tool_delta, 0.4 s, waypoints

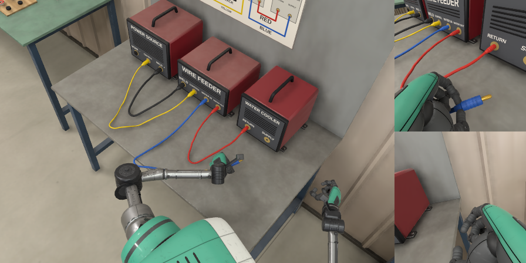R 505 1294 733, -36 58 73, 83 -15 53, 14, tips 17 27 106, 17 67 108, 6 44 74, -10 40 66, -22 40 59. L 167 1341 853, 50 85 18, 39 -4 -92, 1, tips 17 -35 106, 19 -57 107, 6 -45 63, -10 -43 56, -22 -42 51. Base. Camera 1398, 1 79 61, 100 -2 0

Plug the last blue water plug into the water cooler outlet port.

R500500500500500500501t500500500i500500500m500500500r500500500l500500499 L549492534511505477499t502490495i501508495m500500500r500500500l500500500 B500500500
